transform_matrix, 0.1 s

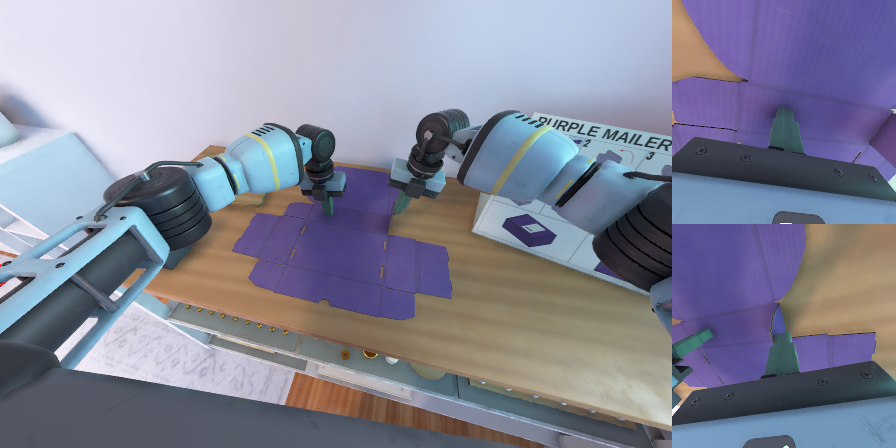R 634 -94 73, 2 18 -98, -9 -98 -18, 0. L 657 91 15, -2 -13 -99, -9 -99 13, 0. Base. Head 8 48. Camera 204 11 471, 66 9 -74, 13 -99 0
right matrix: 0.995 -0.094 0.016 0.634 -0.095 -0.980 0.177 -0.094 -0.001 -0.177 -0.984 0.073; gripper: 0.000
left matrix: 0.995 -0.095 -0.015 0.657 -0.096 -0.986 -0.133 0.091 -0.002 0.134 -0.991 0.015; gripper: 0.000
base: 0.000 0.000 0.000
head: 0.132 0.839

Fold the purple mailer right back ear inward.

right matrix: 0.995 -0.091 0.030 0.638 -0.096 -0.940 0.328 -0.062 -0.001 -0.330 -0.944 0.061
left matrix: 0.995 -0.097 -0.020 0.656 -0.098 -0.986 -0.137 0.090 -0.006 0.138 -0.990 0.011
base: 0.000 0.000 -0.001
